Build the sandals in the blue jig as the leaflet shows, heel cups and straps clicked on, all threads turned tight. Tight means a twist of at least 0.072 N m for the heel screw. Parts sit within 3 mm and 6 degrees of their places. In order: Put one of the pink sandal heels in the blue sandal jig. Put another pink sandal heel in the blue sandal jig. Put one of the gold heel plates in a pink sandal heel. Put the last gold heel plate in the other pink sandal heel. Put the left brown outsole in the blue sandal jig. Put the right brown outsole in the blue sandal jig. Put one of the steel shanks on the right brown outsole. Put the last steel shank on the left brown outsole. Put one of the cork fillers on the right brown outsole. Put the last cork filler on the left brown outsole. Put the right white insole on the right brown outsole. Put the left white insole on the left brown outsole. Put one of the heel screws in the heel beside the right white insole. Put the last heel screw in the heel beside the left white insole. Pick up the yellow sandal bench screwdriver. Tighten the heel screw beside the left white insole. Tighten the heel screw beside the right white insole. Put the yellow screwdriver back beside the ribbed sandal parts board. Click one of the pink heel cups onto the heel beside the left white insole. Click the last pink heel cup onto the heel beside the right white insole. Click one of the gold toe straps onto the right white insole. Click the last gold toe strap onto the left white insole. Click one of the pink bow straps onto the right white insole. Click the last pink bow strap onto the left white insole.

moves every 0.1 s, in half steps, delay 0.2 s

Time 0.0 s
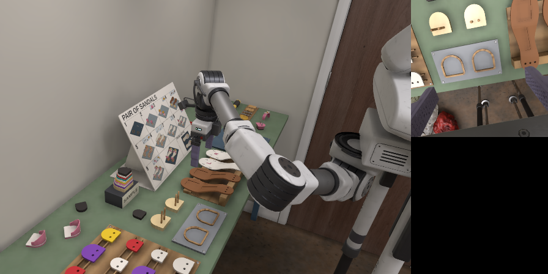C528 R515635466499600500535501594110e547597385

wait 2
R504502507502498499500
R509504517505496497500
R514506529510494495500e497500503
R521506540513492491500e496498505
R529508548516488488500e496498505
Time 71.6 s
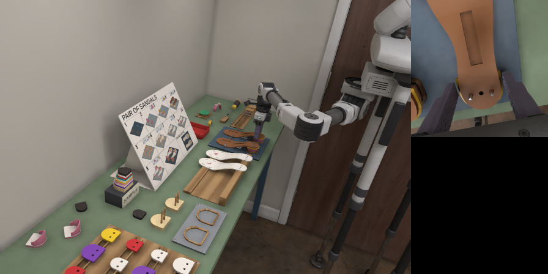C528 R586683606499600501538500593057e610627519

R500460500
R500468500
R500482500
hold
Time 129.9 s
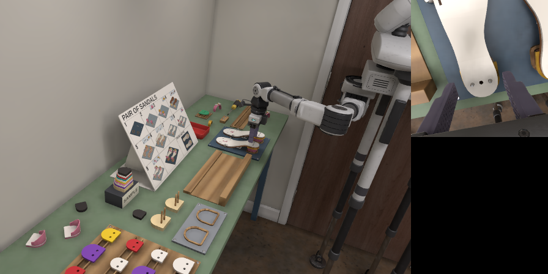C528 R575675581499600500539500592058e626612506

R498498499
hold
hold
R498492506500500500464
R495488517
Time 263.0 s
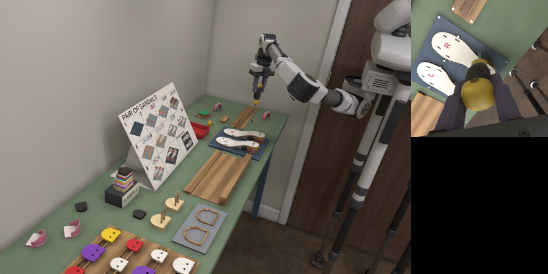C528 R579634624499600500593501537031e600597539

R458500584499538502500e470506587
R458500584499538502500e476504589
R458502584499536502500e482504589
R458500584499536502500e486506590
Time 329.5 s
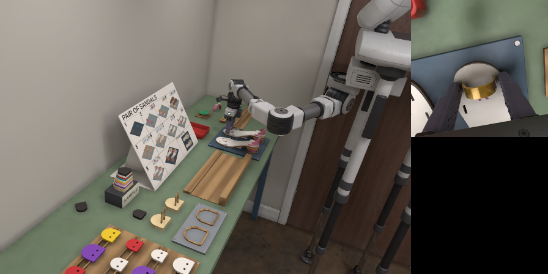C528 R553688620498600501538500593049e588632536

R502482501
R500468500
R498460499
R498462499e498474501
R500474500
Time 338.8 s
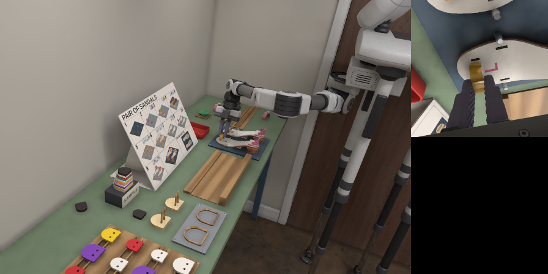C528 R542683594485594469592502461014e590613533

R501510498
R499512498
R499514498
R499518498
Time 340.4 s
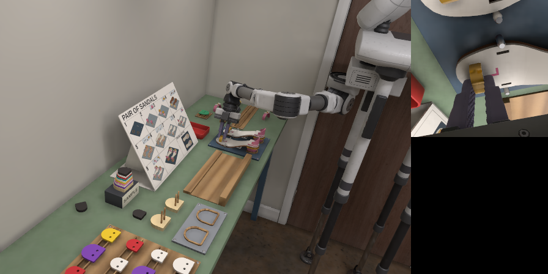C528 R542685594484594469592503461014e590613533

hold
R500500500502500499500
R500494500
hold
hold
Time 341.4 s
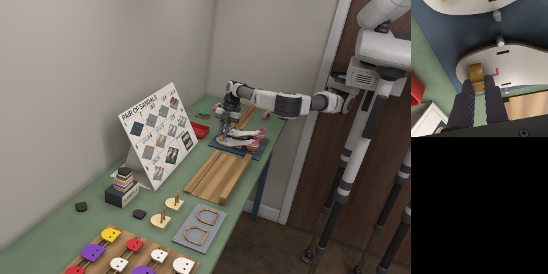C528 R542684594484594470592503461014e590613533

hold
hold
R500500500500500500510
R500500500500500500509
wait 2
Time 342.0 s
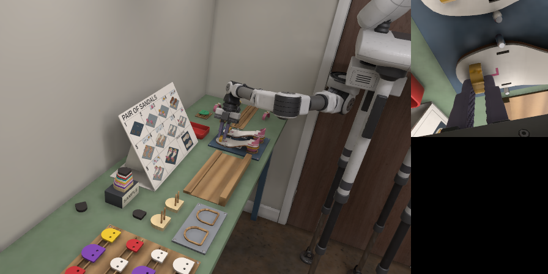C528 R542685594484594468592502461014e590613533

hold
hold
R499496502
R501490504
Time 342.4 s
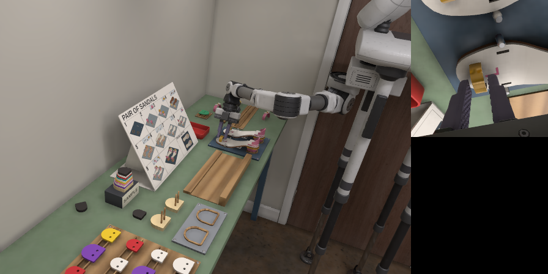C528 R542685594484594468592502461023e590613533

R503478505
R503464505
R501460504
R499468502
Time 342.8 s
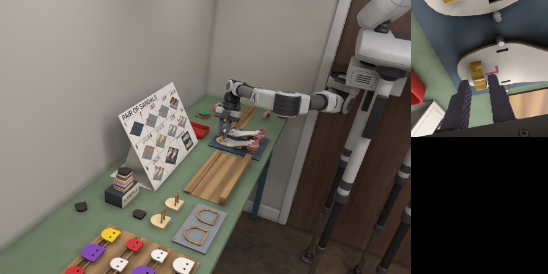C528 R542683595485594468592502461023e590612534

R500482500
R500492500
hold
hold
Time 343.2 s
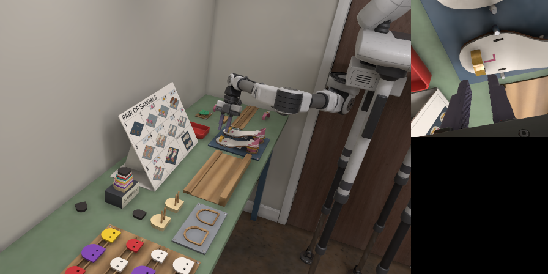C528 R542676595484594468592502461023e590609534

hold
R500490500500500500540
R501478502500500500540e501484502
R509468511502492499540e501478504
R522466525504484499540
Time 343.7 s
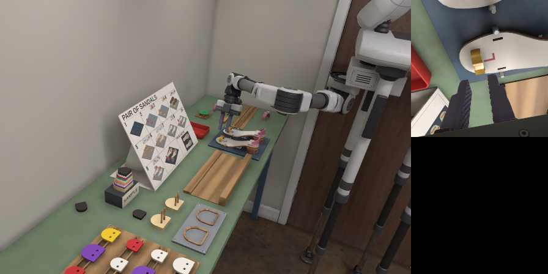C528 R542675595485594468592502461023e590609534

R540476547507476498537
R555486567509472498500e481480534
R563494575509470498500e481466544
R566496578509468498500e478478546
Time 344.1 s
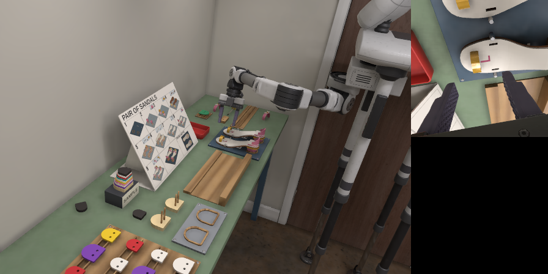C528 R547669601488595470596503471063e589606536

R568500579509466497500e476496545
R566500580509466498500
R566500580510464501500
R566500580510464501500e477504548
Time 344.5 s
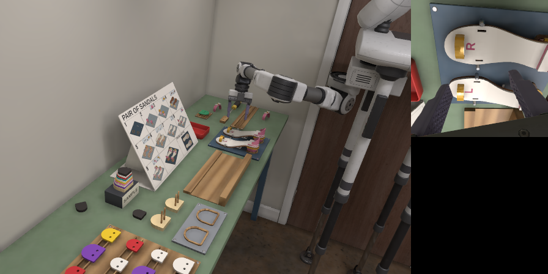C528 R561668617496597475600502494072e585602545

R566500580510464501500e479500550
R566500580510466501500e480500553
R564500580512466502500e482502553
R564500580511464503500e482506559
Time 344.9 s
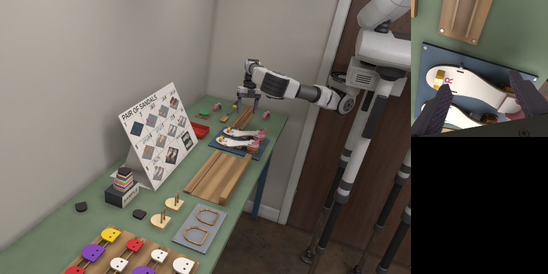C528 R575668634501598481598502520072e580602556

R563500582509464505500e481514565
R563502582509464505500e484510568
R563502582509464505500e489496572
R562502579509466505500
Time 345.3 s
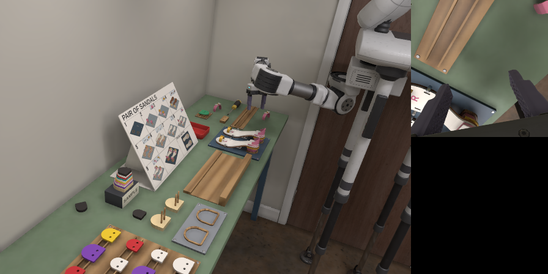C528 R589668651503599489589502545072e575603569

R561506577508466507500
R558516572508466507500
R547530558509472505500e501504565
R533540543506480502500e500510548
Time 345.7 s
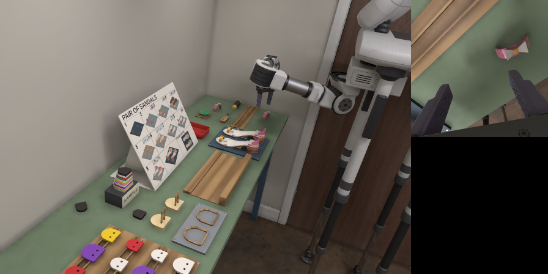C528 R602669668501600496575502566072e574603586

R516538524504490501500
R506528508
R502516501
hold
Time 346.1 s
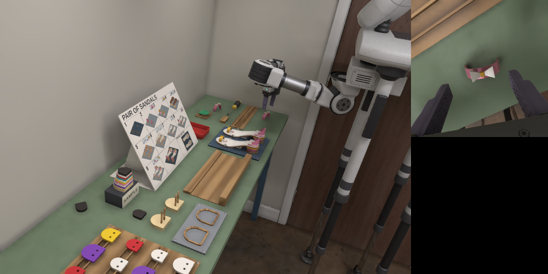C528 R609676678499600500564501577072e574604597

R500502500
hold
hold
hold
R502508501
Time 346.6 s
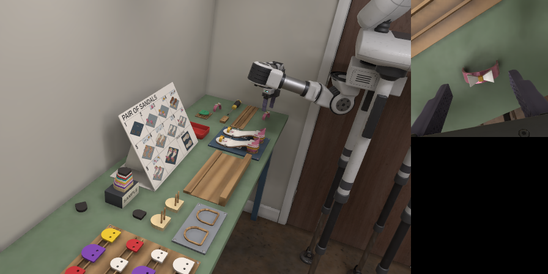C528 R610678678499600501564500577072e574606597

R504518501
R504530501
R502538499500498500500
R500538500e500514508
R500532500
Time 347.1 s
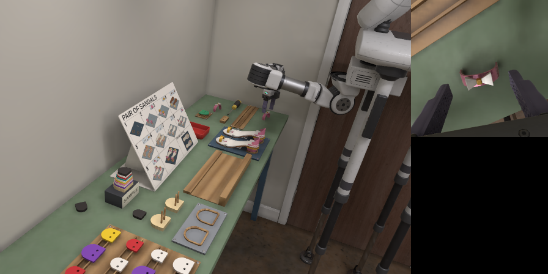C528 R610681678499600501564500577072e573608598

R500524500
R501516498
R500508500
hold
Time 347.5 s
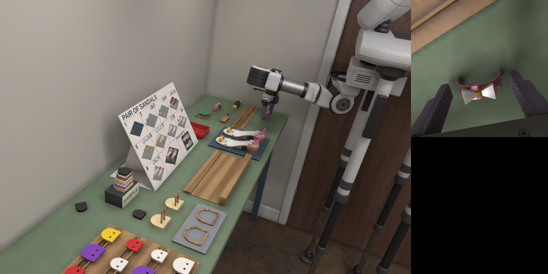C528 R610688678499600501563500577072e573611599

hold
hold
R500500500500500500476
hold
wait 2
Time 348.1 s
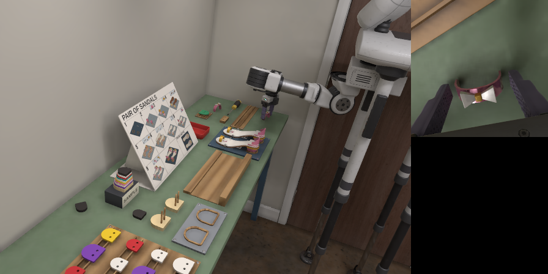C528 R610689678499600501563500577072e573611599

hold
hold
R500494500
R500482500
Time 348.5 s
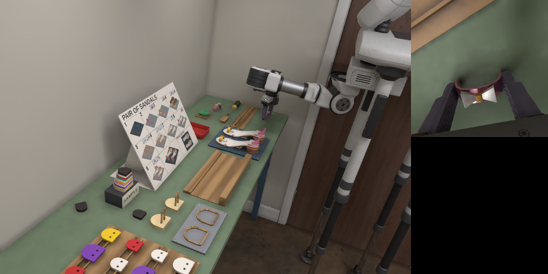C528 R610689678499600501563500577056e573611599

R498462499500500500490
R500438500e506466495
R495418494e507452483
R488408486
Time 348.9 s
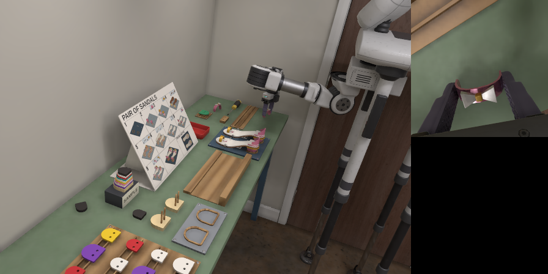C528 R610684678499600501563500577056e573610598

R472420467500496500500
R453446442498492499500
R439474425498488499500e504488403
R433492417500488500500e509496394
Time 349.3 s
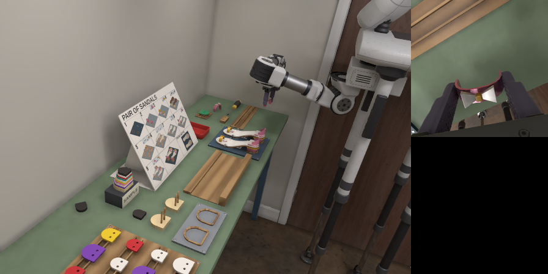C528 R606666673498600501562500578056e574600592

R433498415500488500500e514502396
R433500415500488500500e520506399
R433500417500488500500e525506403
R433500417500488500500e529506411
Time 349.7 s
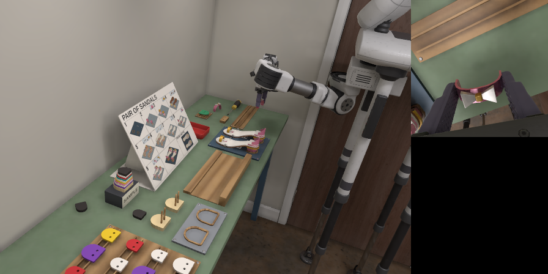C528 R592664656499600501555500584056e576599570

R433500417498490499500e532508415
R433500417498490499500e534508422
R433502415500488500500e538506428
R433502415499488502500
